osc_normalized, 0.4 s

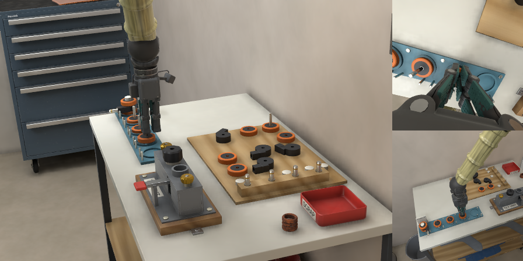R 670 26 55, -1 0 -100, -4 -100 0, 7. Camera 311 -1546 686, 28 88 -38, 95 -32 -6

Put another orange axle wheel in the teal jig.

[-0.005, 0.000, -0.040, 0.000, 0.000, 0.000, 1.00]
